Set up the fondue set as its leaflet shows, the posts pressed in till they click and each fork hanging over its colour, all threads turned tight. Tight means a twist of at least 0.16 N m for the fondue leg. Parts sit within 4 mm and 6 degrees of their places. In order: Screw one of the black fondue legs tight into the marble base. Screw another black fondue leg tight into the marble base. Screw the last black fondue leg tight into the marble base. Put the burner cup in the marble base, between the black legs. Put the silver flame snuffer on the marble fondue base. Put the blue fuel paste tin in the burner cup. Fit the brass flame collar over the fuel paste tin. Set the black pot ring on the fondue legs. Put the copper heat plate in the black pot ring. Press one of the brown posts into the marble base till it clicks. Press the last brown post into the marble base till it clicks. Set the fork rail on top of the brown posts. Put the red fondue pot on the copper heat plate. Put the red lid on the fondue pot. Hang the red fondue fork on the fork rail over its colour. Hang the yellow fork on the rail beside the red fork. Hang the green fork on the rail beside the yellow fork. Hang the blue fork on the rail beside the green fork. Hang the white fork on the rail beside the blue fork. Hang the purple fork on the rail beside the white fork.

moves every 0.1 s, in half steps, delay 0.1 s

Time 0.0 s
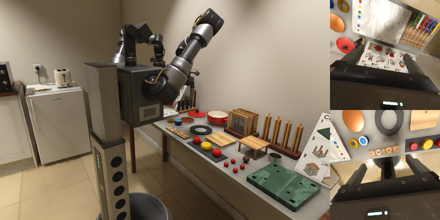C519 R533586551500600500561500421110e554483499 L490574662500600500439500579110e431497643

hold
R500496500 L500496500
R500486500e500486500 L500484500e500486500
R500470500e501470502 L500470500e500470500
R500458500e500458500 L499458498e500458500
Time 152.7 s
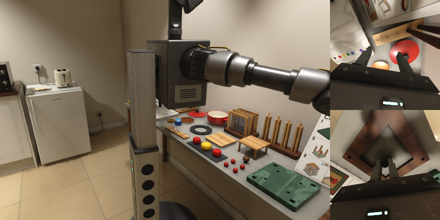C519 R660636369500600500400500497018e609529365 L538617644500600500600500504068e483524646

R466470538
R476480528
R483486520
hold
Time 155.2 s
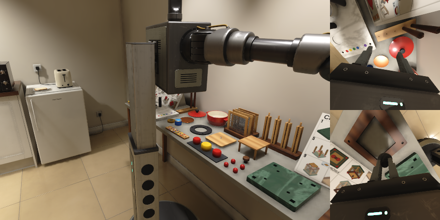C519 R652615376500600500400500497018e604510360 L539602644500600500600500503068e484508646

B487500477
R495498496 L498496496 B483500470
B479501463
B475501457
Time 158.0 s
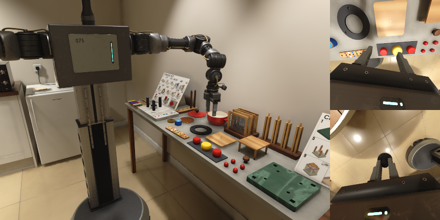C519 R324614354500600500478500598018e300510398 L566601515500600500522500402068e558508569

B476502461
L503500501 B480502466
L501500502 B484501474
R504500498 B488501481
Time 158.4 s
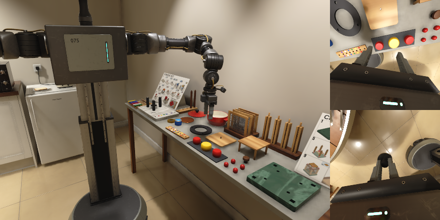C519 R303614372500600500489500599018e284510418 L561601506500600500511500401068e558508561

L502502499 B492501487
R505498497 L503502501 B497501493
B500501498
R501500497 B500501502
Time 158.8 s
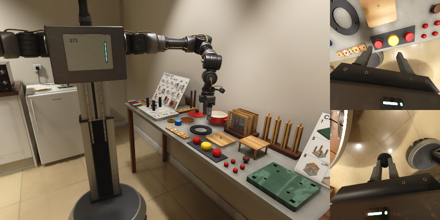C519 R300614375500600500490500600018e281509421 L560601506500600500510500400068e558508561

B500501507
B500501513
B500501519
B500501523
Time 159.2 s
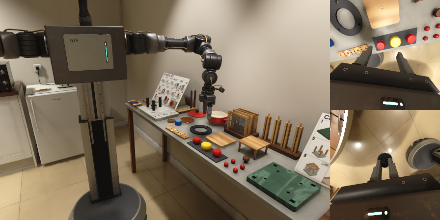C519 R305615371500600500487500599018e285510417 L560601511500600500513500401068e557508566

R504498500 L501500502 B500501528
B500501532
B500501537
B500501541
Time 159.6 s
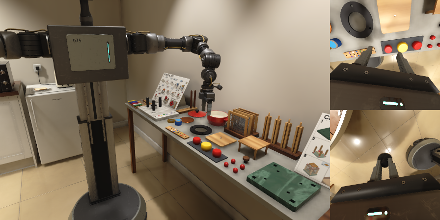C519 R322615363500600500478500597018e297510407 L562601527500600500523500403068e553508581

L501500502 B500501545
R502500499 B500501549
B499501552
B499501556
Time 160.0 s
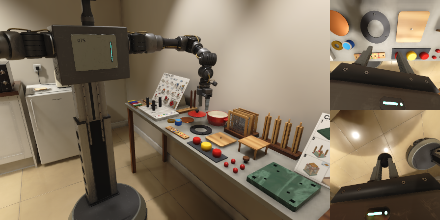C519 R347615354500600500464500593018e316510394 L561601550500600500536500407068e544508603

B499501561
L499500503 B500501565
B500501566
R503498501 B499501569
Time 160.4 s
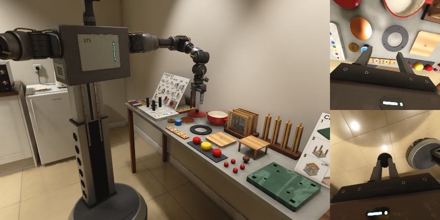C519 R382615347500600500447500585018e344510381 L555601581500600500553500415068e528508629

B499501572
L496498502500498500500 B499501576
B499501577
B499501580
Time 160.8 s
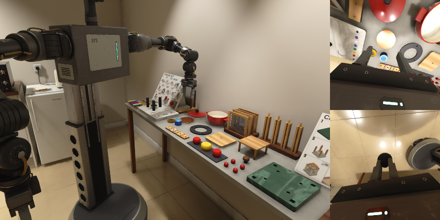C519 R423614348500600500430500571018e379510372 L540601614500600500571500430068e504508655

B499502583
B499502585
B499502583
B499502586
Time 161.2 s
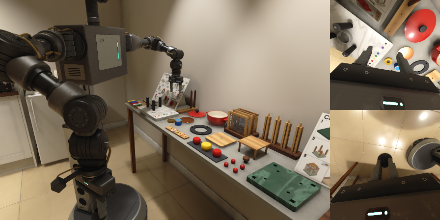C519 R468615360500600500414500552018e419510373 L516601647500600500586500449068e470508678

B499502587
B499502587
B499502589
B499502587
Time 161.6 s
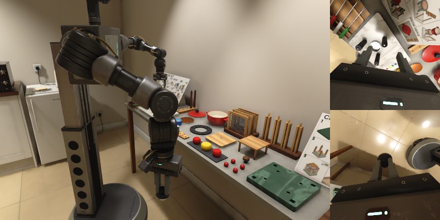C519 R510614384500600500404500528018e460510383 L483601673500600500596500473068e431508691

B499502590
L498500501 B498502588
B498502588
B498502587
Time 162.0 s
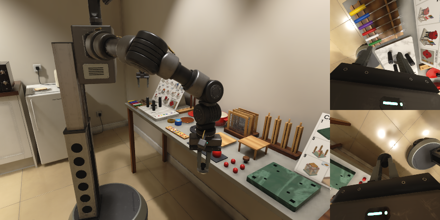C519 R546615419500600500400500501018e498510405 L443601690500600500600500500068e388508694

B498503586
B497503584
L500500500 B497503585
B498503584
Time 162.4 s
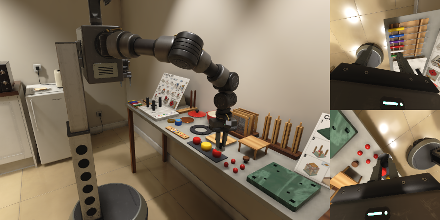C519 R570615459500600500403500476018e526510433 L402601696500600500597500525068e348508686

B498503583
B498503578
B499503576
B499503573
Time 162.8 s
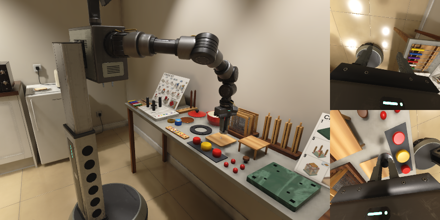C519 R582614502500600500411500454018e546510467 L363602693500600500588500547068e313508670

B499503570
B499504567
B499504565
L501500502 B499504561
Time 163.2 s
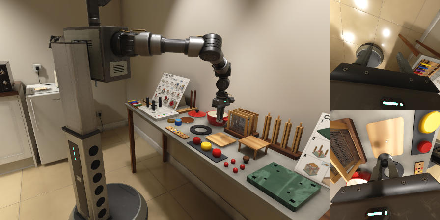C519 R585614539500600500422500437018e557510498 L332601682500600500577500564068e287508649

B500504558
B500504556
B500504549
R501500497 B500504546
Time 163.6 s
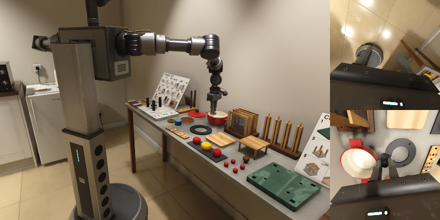C519 R581614570500600500434500425018e560510524 L308602669500600500565500576068e269508630

B500504542
L502498499 B500504538
B501504535
B501504530
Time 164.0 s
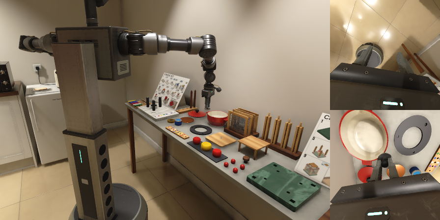C519 R576614590500600500443500418018e560510543 L293601657500600500556500583068e259508614

R502500499 B501504525
B501504520
L502500499 B501504516
R501500497 L503500501500502500500 B500504510
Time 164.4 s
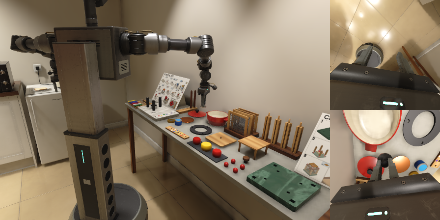C519 R572614602500600500448500414018e559510553 L285601651500600500551500586068e254508605

B500504506
hold
R500498500
hold
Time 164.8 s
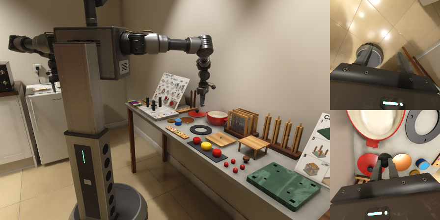C519 R571614604500600500449500414018e559510555 L284601649500600500550500586068e253508604

hold
R473504505 B500500500
R446508513500502500500
R415512519500504500500
R396516525500506500500
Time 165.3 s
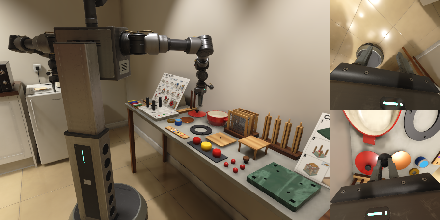C519 R564616605500600500448500414018e558510557 L284601649500600500550500586068e253508604

R385518526500508500500
R383518527501508502500
R382518525501510502500e478516561
R385518526500510500500e472516568
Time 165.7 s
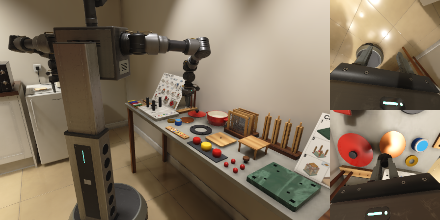C519 R539620611500600500444500417018e555514567 L284601649500600500550500586068e253508604

R383518527500508500500e466520574
R383520527501508502500e459522578
R383520527501510502500e451528580
R385518526500510500500
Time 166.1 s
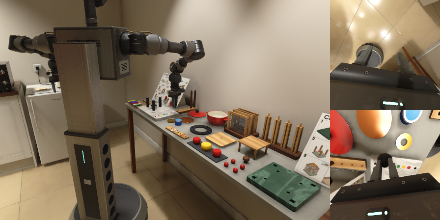C519 R514624616500600500438500421018e547518583 L284601650500600500550500586068e253508604

R387520525500508500500
R389522524500508500500
R398526521500506500500
R414526520500504500500
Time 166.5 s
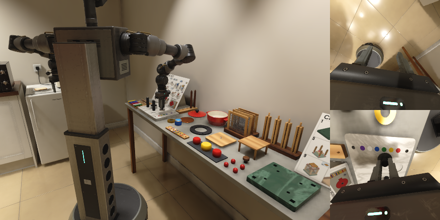C519 R490629622500600500433500426018e532526599 L284601649500600500550500586068e253508604

R440526515501504502500
R463524508
R486514503
hold
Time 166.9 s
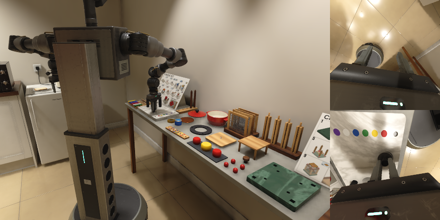C519 R479634624500600500432500427018e525531604 L284602650500600500550500586068e253508604

hold
hold
hold
hold
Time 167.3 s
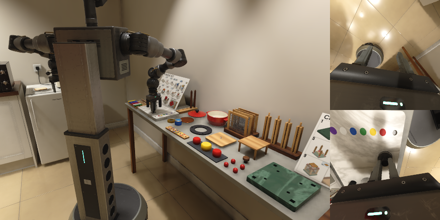C519 R479634624500600500432500427018e526531604 L284601650500600500550500586068e253508604

hold
R501498497
hold
R502500499
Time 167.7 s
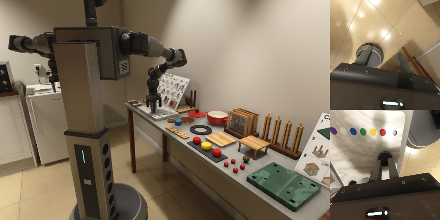C519 R479634624500600500432500427018e526531604 L284601649500600500550500586068e253508604

hold
hold
R500494500499500498500
R498492501
R498500501499500498500
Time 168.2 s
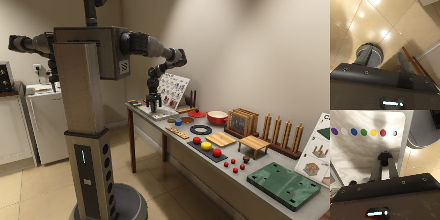C519 R479633624501600500432500427018e525530604 L284601649500600500550500586068e253508604

R497510499
R499516498
R500514500
R500508500
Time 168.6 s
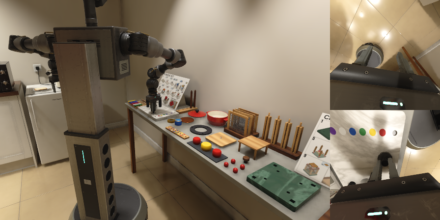C519 R479636624501600499432500427018e524532604 L284601650500600500550500586068e253508604

R500502500
hold
hold
R500502500500500500540
R500502500500500500540
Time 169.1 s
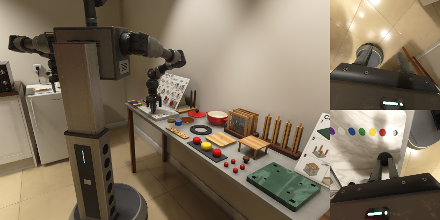C519 R478636624501600499432500427021e524533604 L284601649500600500550500586068e253508604

R502502499500500500540
R502500499500500500530
hold
hold
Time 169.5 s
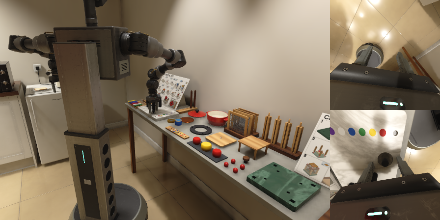C519 R479636624501600499432500427065e524533604 L284601649500600500550500586068e253508604

R500488500
R500466500
R513452486500498500500e521460496
R538452465500496500500
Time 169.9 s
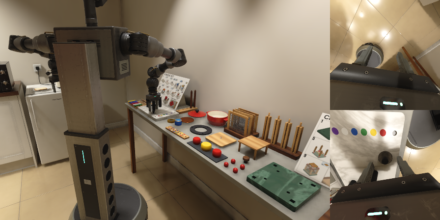C519 R479631623501600499432500427065e526528604 L284602650500600500550500586068e253508604

R566464441500490500500
R585482424500486500500
R595496414498484501500
R596502412499484503500
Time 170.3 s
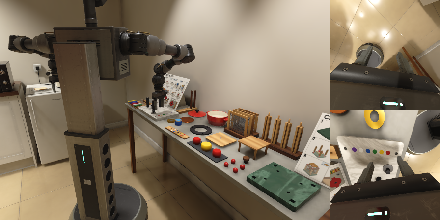C519 R496626609501600499439500421065e542523588 L284601649500600500550500586068e253508604

R593504414501484502500
R593506414500484500500
R588510418500484500500e548482385
R581514426500486500500
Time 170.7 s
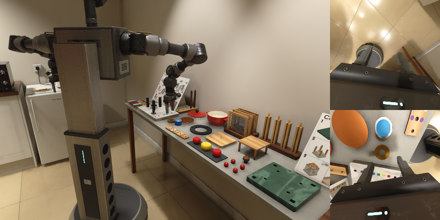C519 R516627591500600500449500414065e556520563 L284601649500600500550500586068e253508604

R564518442500490500500
R541522463
R522518482500498500500
R508510494
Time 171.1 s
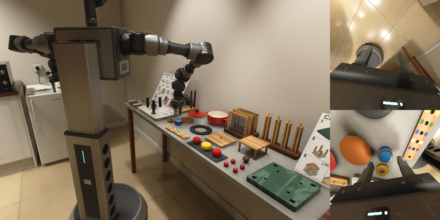C519 R526631582500600500453500412065e559520550 L284601649500600500550500586068e253508604

hold
hold
hold
R500518500
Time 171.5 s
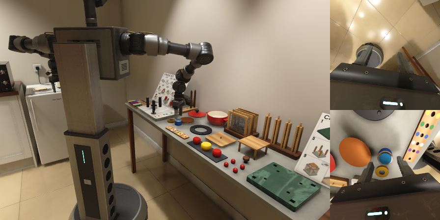C519 R526631582500600500453500412065e559520550 L284601649500600500550500586068e253508604

R498534501
R497538499
R500528500
R500516500
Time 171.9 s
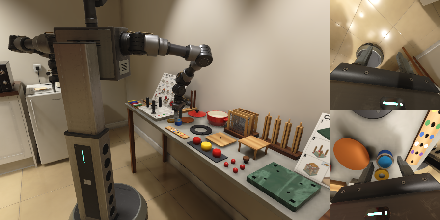C519 R526638582500600500453500412065e558524552 L284601650500600500550500586068e253508604

hold
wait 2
R500500500500500500460
R500500500500500500460
R499500498500500500460
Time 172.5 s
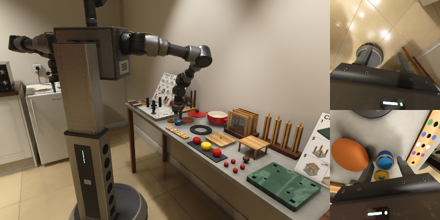C519 R526639582500600500453500412065e558524553 L284601650500600500550500586068e253508604

R499500498500500500460
R500500500500500500490
R500500500500500500490
R499484503500500500490
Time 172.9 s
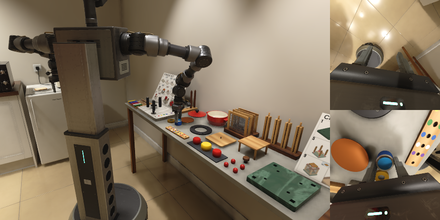C519 R525639581500600500453500412048e558524552 L284601649500600500550500586068e253508604

R497456506
R486432525
R467416553
R452416577
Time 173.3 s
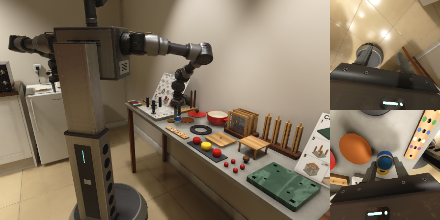C519 R522626587500600500453500412048e558519554 L284601649500600500550500586068e253508604

R444426592
R437438600
R436446603
R435450604
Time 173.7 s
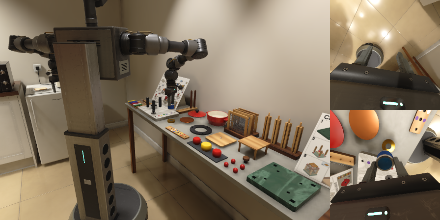C519 R509612608500600500453500412048e551513576 L284601650500600500550500586068e253508604

R436452603
R435452604
R433456605e431468592
R434466607
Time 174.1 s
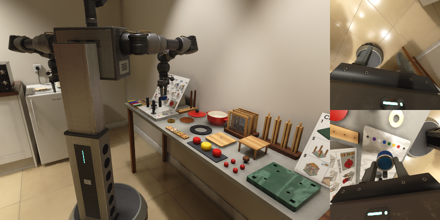C519 R495602630500600499453500412048e538507596 L284601650500600500550500586068e253508604

R431480610
R435512604
R443550590
R457580570
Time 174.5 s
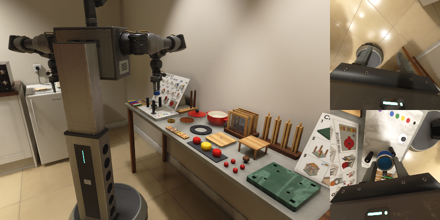C519 R481604652500600499453499412048e519509612 L284602650500600500550500586068e253508604

R475596542
R490590519
R500568504
R503542501
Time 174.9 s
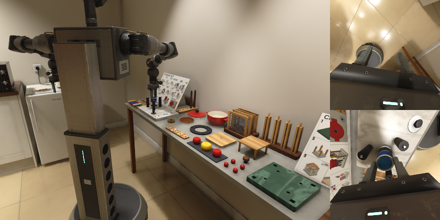C519 R478622658500600499453499412048e510521617 L284601650500600500550500586068e253508604

R502518499
hold
hold
R501504497
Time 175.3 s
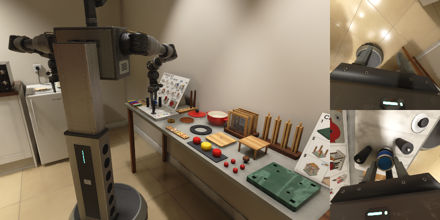C519 R478624658500600500453500412048e510523617 L284601650500600500550500586068e253508604

R499508498
R499512498
R500516500
R502520499
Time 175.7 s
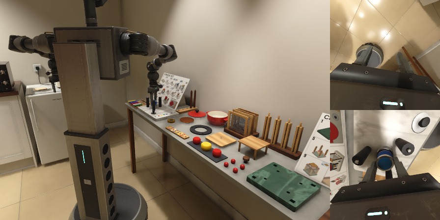C519 R478627658500600500453500412048e509525617 L284601649500600500550500586068e253508604

R500520500
R500518500502500499500
R500520500
R499520498
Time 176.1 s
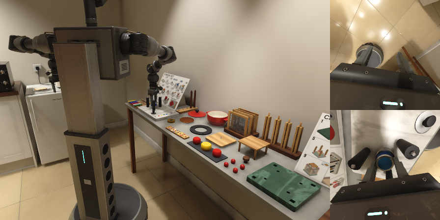C519 R478631658500600500453501412048e508528617 L284601650500600500550500586068e253508604

R499518498
R500510500
hold
hold
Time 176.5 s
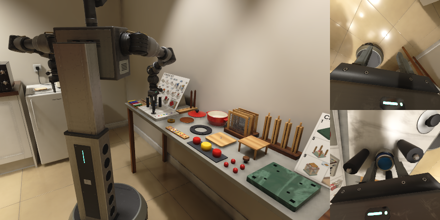C519 R478633658500600500453500412048e507529617 L284601649500600500550500586068e253508604

hold
R500504500500500500527
hold
hold
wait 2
